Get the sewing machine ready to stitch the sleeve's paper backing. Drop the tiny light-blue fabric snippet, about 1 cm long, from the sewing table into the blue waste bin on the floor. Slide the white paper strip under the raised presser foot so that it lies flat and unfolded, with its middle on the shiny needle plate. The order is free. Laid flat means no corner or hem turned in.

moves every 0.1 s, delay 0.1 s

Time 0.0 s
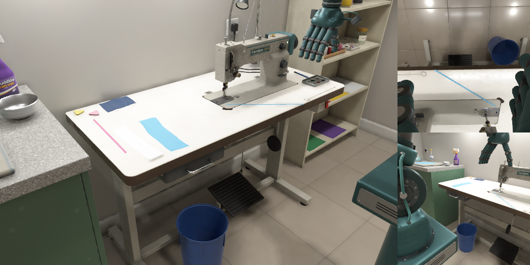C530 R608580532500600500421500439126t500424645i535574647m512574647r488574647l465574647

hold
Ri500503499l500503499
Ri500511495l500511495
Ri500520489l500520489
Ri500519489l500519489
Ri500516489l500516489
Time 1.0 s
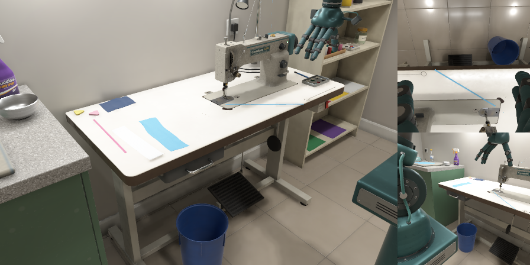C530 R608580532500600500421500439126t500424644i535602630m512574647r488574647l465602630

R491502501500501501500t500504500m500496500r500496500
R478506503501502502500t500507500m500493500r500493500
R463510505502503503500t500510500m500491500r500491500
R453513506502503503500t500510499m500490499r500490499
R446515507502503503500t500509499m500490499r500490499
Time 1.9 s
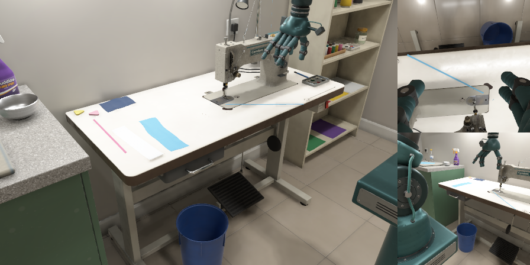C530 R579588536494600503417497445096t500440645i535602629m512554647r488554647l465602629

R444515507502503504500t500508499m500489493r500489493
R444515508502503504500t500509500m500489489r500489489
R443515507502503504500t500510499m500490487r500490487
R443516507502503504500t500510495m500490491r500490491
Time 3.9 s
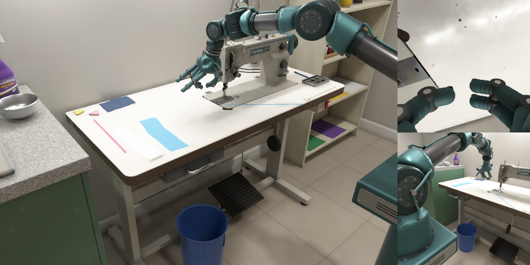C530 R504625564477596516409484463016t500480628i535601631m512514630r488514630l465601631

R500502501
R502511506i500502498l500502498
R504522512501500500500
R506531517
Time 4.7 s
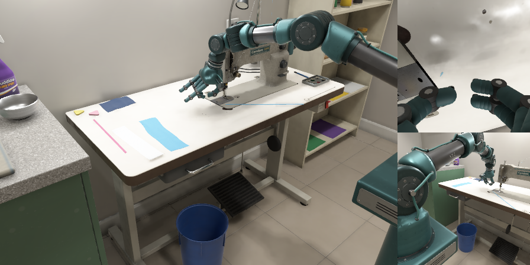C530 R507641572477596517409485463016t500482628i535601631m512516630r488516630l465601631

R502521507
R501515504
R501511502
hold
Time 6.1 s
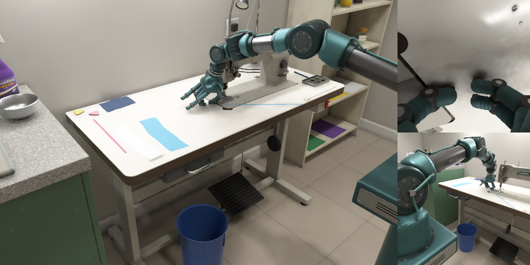C530 R508650575477596517409485462015t500482627i535601631m512516630r488516630l465601631

R504501485
R506501479
R507501477
R507502477
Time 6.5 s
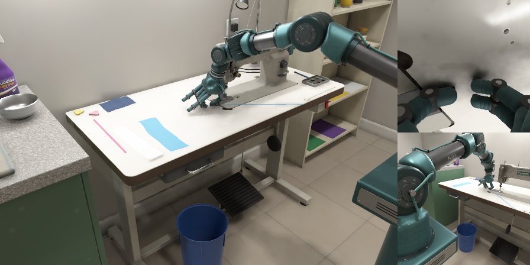C530 R510650570477596517409485462015t500483628i535601631m512516630r488516630l465601631

R507502477t500498502
R508502477
R508502477
R507502479
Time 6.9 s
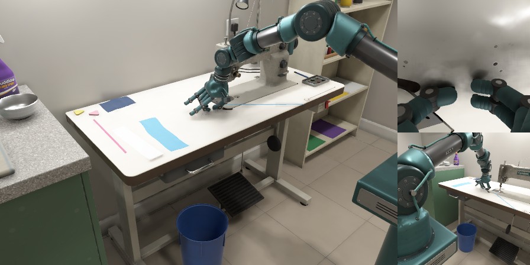C530 R513649561477596517409485462015t500483628i535601631m512516630r488516630l465601631

R505501482
R503498489
R502494495t500497502
R501494500499494498500
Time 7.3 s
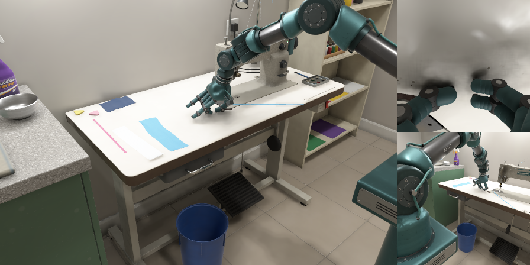C530 R515649555477596517409485462016t500482629i535601631m512516630r488516630l465601631

R501496501498487496500t500500499
R502500502497483494500
R503500503498483494500
R502501503498482493500t500501499
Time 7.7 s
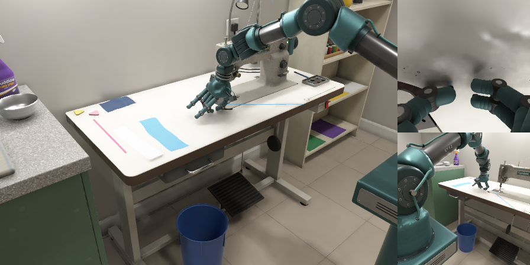C530 R515648555480597511415489448016t500481629i535601631m512516630r488516630l465601631

R502501502498482493500
R502501502497483494500
R502501502497483494500
R502501502497483494500
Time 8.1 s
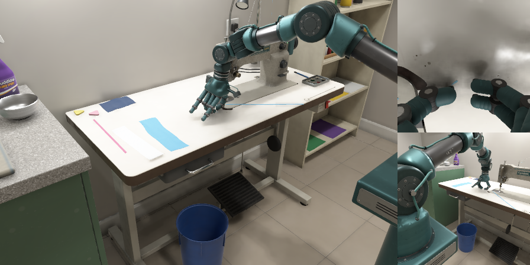C530 R516648556487599504430493429016t500481628i535601631m512516630r488516630l465601631

R502502502498483494500
R502501502498483494500
R501501501498484494500
R501500501498490496500
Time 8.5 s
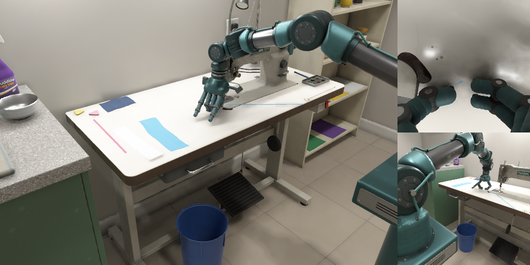C530 R517648557495600498448496415016t500482628i535601631m512516630r488516630l465601631

R501500500499496498500
hold
hold
hold
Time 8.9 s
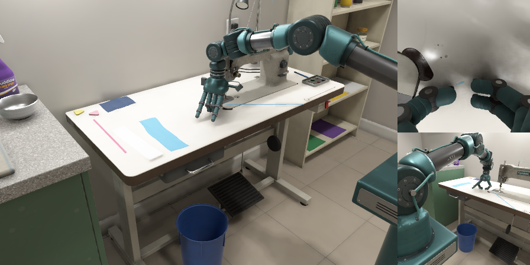C530 R518648557498600497453496412016t500482628i535601631m512516630r488516630l465601631

R499503502500499499500
R499505503500498499500
R499507502
R500505501
hold
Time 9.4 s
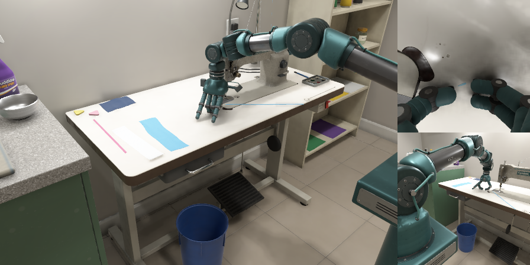C530 R517650557499600497455497411016t500482628i535601631m512516630r488516630l465601631

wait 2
Rt500502501i500502498m500497500r500497500l500502498
R500502499500499500500t500504501m500496501r500496501
Rm500496500r500496500
Rt500504501m500495500r500495500
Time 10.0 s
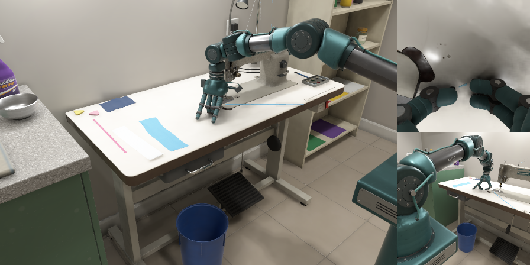C530 R517650558499600497455497411012t500484627i535601631m512514630r488514630l465601631

R500502500t500503501m500495500r500495500
Rt500503501m500495500r500495500
Rt500503500m500495500r500495500
Rt500504500m500495500r500495500
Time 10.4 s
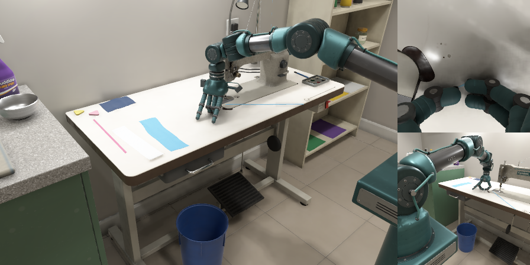C530 R517650558499600497455497411003t500487628i535600631m512508630r488508630l465600631

Rm500495500r500495500
Rt500504500m500495500r500495500
hold
Rt500504500
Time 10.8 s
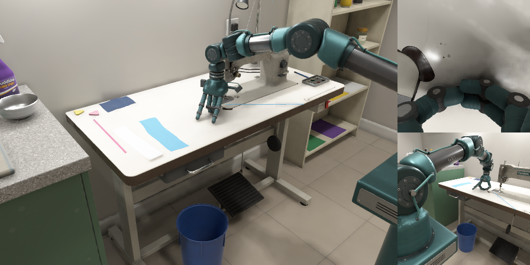C530 R517650558499600497455497411000t500491628i535600631m512502630r488502630l465600631

hold
Rt500504500
Rt500504500
Rt500504500
Rt500505500
Rt500500499m500499499r500499499
Rt500502498i500501499m500497498r500497498l500501499
Rt500503498i500498502m500496498r500496498l500498502
Ri500495504l500495504
Ri500494504l500494504
R500500499i500495504l500495504
R500497499i500493505l500493505
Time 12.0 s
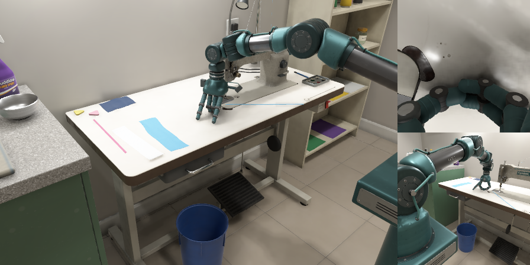C530 R517650558499600497455497411000t500493628i535596635m512502631r488502631l465596635

R500493500
R500489500i500496503l500496503
R500486500i500497502l500497502
R500483500
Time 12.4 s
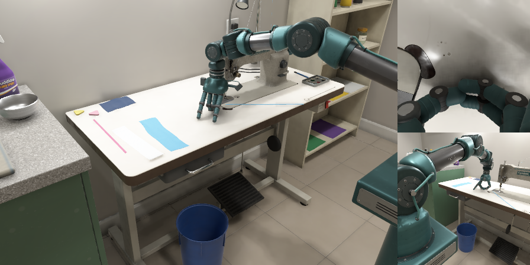C530 R517648557499600497455497411000t500493629i535590639m512502631r488502631l465590639

R500481500i500499500l500499500
R500479500i500499500l500499500
R500483500i500498501l500498501
R500491500i500496502l500496502
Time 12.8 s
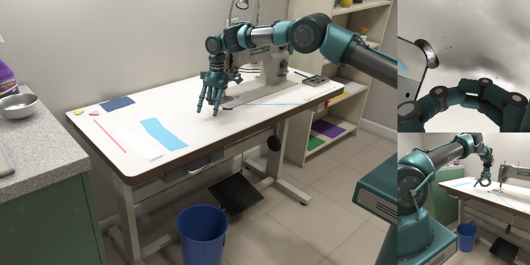C530 R517641557499600497455497411000t500493629i535588640m512502631r488502631l465588640

Ri500496502l500496502
Ri500496502l500496502
hold
R502500498500501500500l500498501
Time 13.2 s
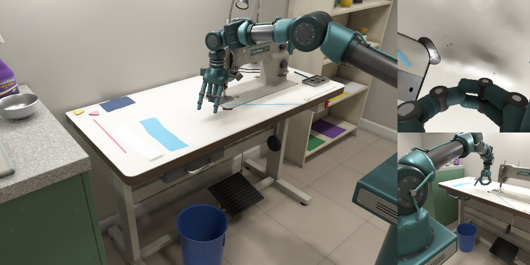C530 R517638557499600497455497411000t500493629i535584642m512502631r488502631l465584642

R508499487499505501500
R515498474499509502500
R523496461498513503500
R528496452498514504500
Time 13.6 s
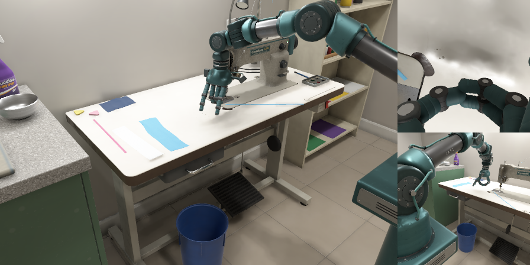C530 R521638551497600496448495415000t500493629i535583643m512502631r488502631l465582643

R531495448497515504500
R532496446497515503500
R533497446497515503500
R532497446497515503500
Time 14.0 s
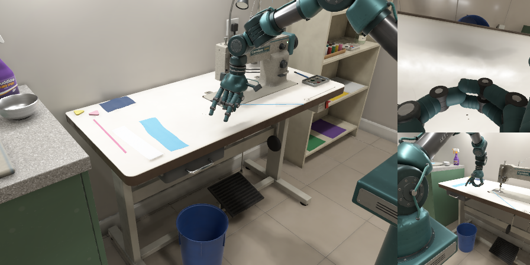C530 R533636530490599495432490427000t500493629i535583643m512502631r488502631l465582643

R532499446497515503500
R531503446497515503500
R529511447497515503500
R527521449497515503500
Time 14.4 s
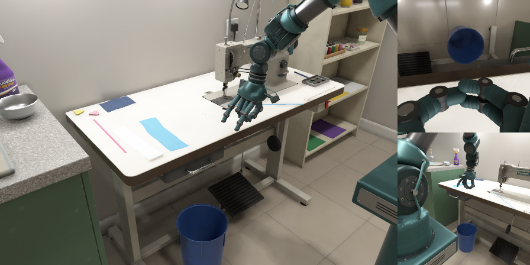C530 R545637509484599495419484443000t500493629i535583643m512502631r488502631l465582643

R521532455497514503500
R516542461497514503500
R509551470497515503500
R504557478497515503500
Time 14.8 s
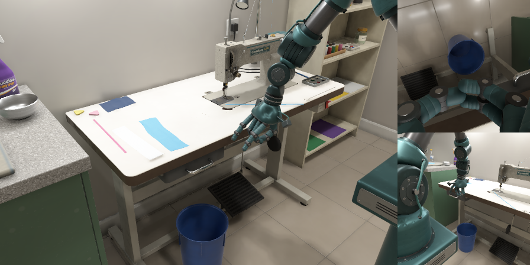C530 R552650492479598495410478461000t500493629i535583643m512502631r488502631l465582643

R500559484498515504500
R497561488498515504500t500503498
R495561490498515504500
R495561491498515504500
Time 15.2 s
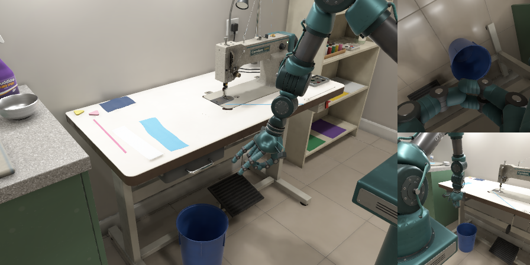C530 R552674486473596497406473481000t500493629i535583643m512501631r488502631l465582643

R495560492498514504500
R495561492498514504500
R493560494498515504500
R492561495498515504500
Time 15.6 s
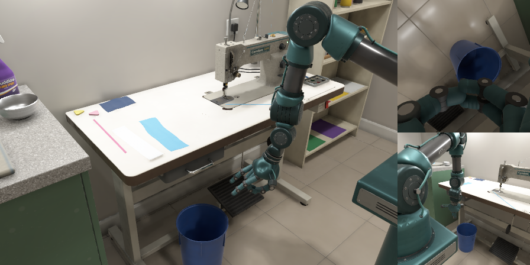C530 R550698482468595500405468501000t500493629i535583643m512501631r488502631l465582643

R488560500498515504500
R485559504498515504500
R480557509498515504500
R477555514498515504500
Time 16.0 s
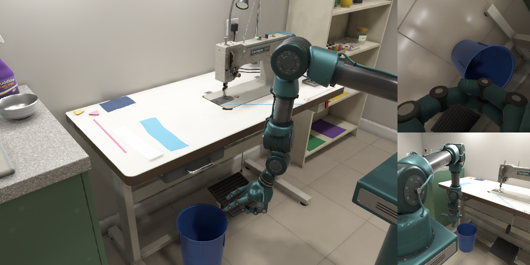C530 R544722483464593504409464522000t500493629i535583643m512501631r488502631l465582643

R473550520498515503500
R470547525498515503500
R467542529498515504500
R465538532498515504500
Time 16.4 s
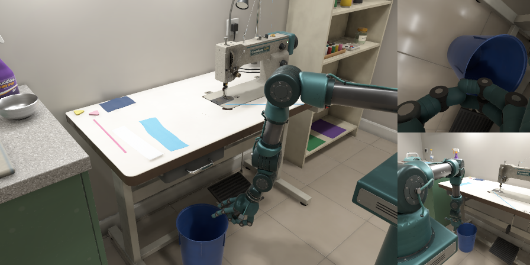C530 R533742491461592509417461541000t500493629i535583643m512501631r488502631l465582643

R464535534498515504500
R463534535498515504500
R465532533499512503500
R467529531499507502500
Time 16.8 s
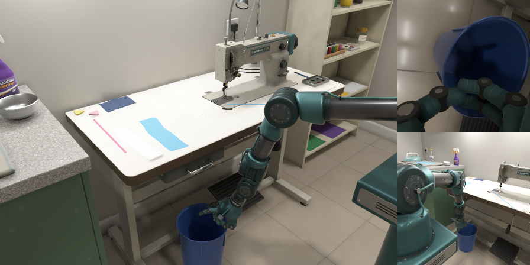C530 R519756505459590514429459558000t500493629i535583643m512501631r488502631l465582643

R471525527
R476521523
R484513516
hold
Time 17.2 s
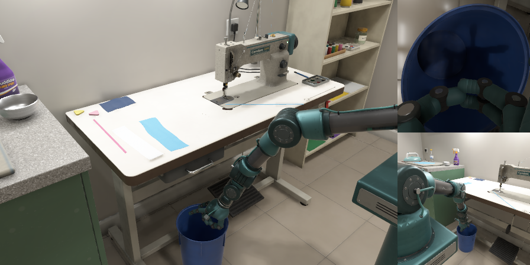C530 R509766515459590515432459561000t500493629i535583643m512501631r488502631l465582643

R498501502
hold
hold
hold
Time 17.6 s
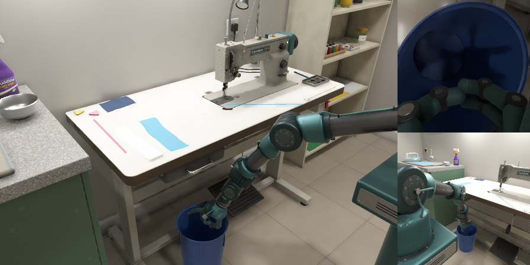C530 R508767516459590515432459561000t500493629i535583643m512501631r488502631l465582643

R497509501
R494516502r500497498
R496515501t500499499i500505497m500503499r500502499l500505497
Rt500491501i500513492m500512500r500511500l500513492
Rt500486501i500513491m500517500r500512499l500513491
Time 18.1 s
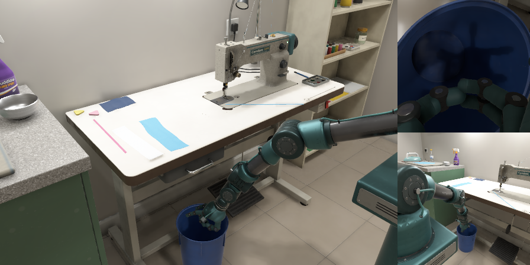C530 R506771516459590515432459561000t500493628i535584642m512502631r488502631l465583642

Rt500486501i500513491m500515500r500515500l500513491
Ri500510493l500509493
Rt500494499
Rt500497499l500504497
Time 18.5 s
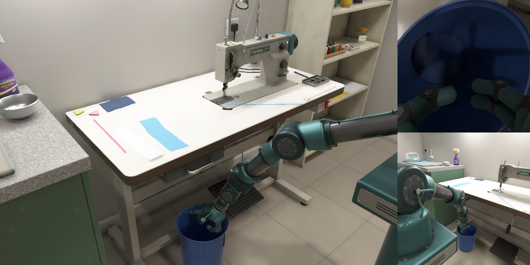C530 R506771516459590515432459561019t500480629i535601631m512518630r488517630l465599632

Ri500501499
hold
Ri500502498
hold
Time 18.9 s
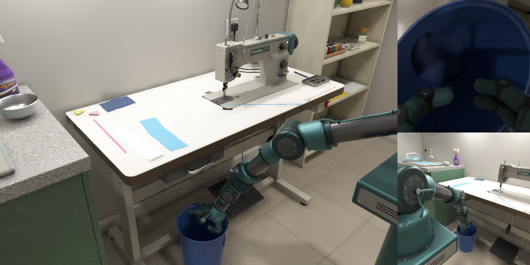C530 R506771516459590515432459561024t500478628i535601631m512520630r488520631l465603629

hold
R506490491t500497500m500504500r500503500
R514479482t500493500m500507500r500507500
R520468473t500490501m500510500r500510500
R524464470t500488502m500511502r500511502
R525461467t500487507m500511507r500511507
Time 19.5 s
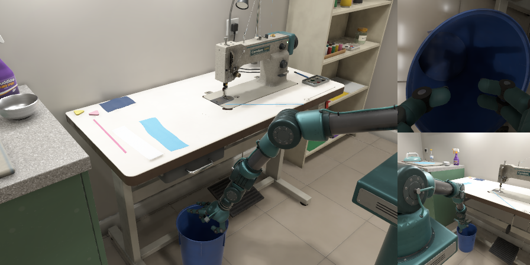C530 R511764510458590515432458561034t500473628i535601631m512526631r488526631l465603629

R527459465t500487511m500510510r500510510
R527459465t500489513m500511513r500511513
R527458464t500489511m500509509r500510509
R527458464t500489506m500510505r500511505
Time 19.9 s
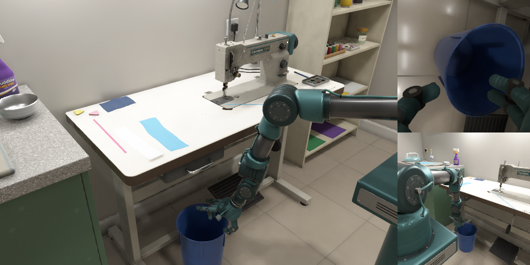C530 R521748497458590515433458561063t500459638i535601631m512541642r488540642l465603629

R527458464t500488503m500511502r500510502
R524456465t500488500m500512500r500511500
R521455466500499500500t500488500m500512500r500511500
R518453468501495500500t500488500m500511500r500511500
